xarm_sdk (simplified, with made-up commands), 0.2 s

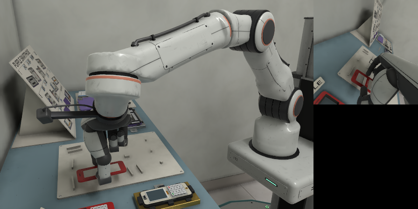R 709 38 35, 0 0 -100, -11 -99 0, 24, tips 24 35 154, 24 98 156, 9 63 91, -15 60 82, -31 59 74. Base. Camera 830 577 394, -43 -84 -34, -89 46 -1
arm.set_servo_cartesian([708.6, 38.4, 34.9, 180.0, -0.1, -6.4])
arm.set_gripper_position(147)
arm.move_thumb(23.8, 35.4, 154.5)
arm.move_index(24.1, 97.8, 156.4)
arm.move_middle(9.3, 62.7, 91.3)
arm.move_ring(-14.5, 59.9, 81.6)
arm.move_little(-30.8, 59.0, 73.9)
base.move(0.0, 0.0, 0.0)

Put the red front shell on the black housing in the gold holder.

arm.set_servo_cartesian([681.2, 68.3, 35.2, 180.1, 0.4, -7.2])
arm.set_gripper_position(50)
arm.move_thumb(23.6, 38.7, 153.3)
arm.move_index(23.9, 94.5, 155.1)
arm.move_middle(9.3, 62.5, 91.9)
arm.move_ring(-14.8, 59.6, 81.7)
arm.move_little(-30.0, 58.5, 74.3)
